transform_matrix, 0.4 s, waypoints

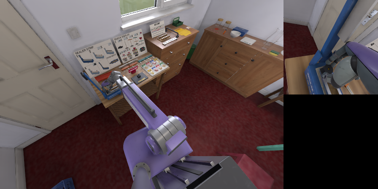R 634 218 93, -7 11 -99, 58 81 5, 21, tips 16 28 122, 24 63 123, 7 65 122, -8 28 65, -17 31 56. Base. Camera 19 142 831, 49 -23 -84, -43 -90 0
matrix: -0.812 0.580 -0.065 0.634 0.572 0.813 0.111 0.218 0.117 0.053 -0.992 0.093; gripper: 0.021; thumb: 0.016 0.028 0.122; index: 0.024 0.063 0.123; middle: 0.007 0.065 0.122; ring: -0.008 0.028 0.065; little: -0.017 0.031 0.056
base: 0.000 0.000 0.000

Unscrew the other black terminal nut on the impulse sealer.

matrix: -0.781 0.622 -0.053 0.635 0.615 0.781 0.111 0.217 0.110 0.054 -0.992 0.091; gripper: 0.022; thumb: 0.016 0.027 0.122; index: 0.024 0.064 0.123; middle: 0.007 0.066 0.122; ring: -0.009 0.029 0.065; little: -0.016 0.031 0.056
